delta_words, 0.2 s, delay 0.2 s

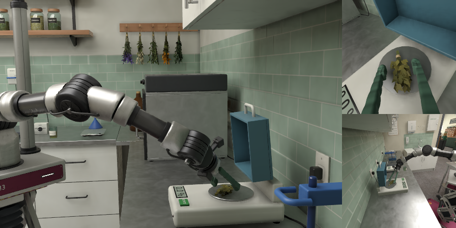R 170 379 1078, 43 63 65, 84 0 -55, 62. Camera 484, 0 13 99, 100 2 0

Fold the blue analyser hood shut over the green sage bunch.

R left 16 up 57 away 1 tipnear 5 ccw 1 tipright 3 close 6
